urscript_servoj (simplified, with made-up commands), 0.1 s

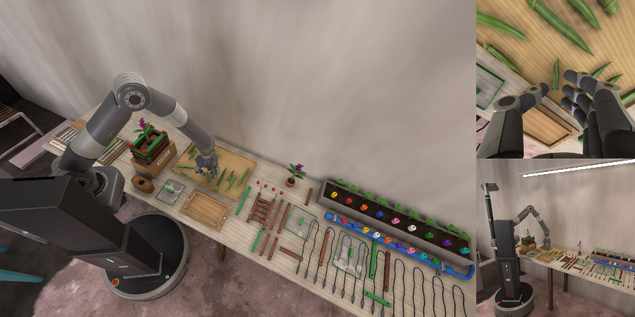R joints 62 43 -9 109 4 34 -7, 245 -479 74, 0 1 -100, 16 -99 -1, 25, tips 0 -25 176, 30 24 178, 0 23 178, -30 23 178. Torso joints 837. Base. Camera -421 -517 1139, 57 -11 -81, -10 -99 6
servoj([1.0772, 0.7570, -0.1524, 1.8958, 0.0691, 0.5920, -0.1213])
rq_move(213)
set_thumb([0.000, -0.025, 0.176])
set_index([0.030, 0.024, 0.178])
set_middle([0.000, 0.023, 0.178])
set_ring([-0.030, 0.023, 0.178])
set_torso([0.837])
set_base([0.000, 0.000, 0.0000])

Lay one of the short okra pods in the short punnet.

servoj([1.0795, 0.7697, -0.1497, 1.8974, 0.0787, 0.5670, -0.1183])
set_index([0.030, 0.023, 0.178])
set_base([0.000, 0.000, -0.0005])
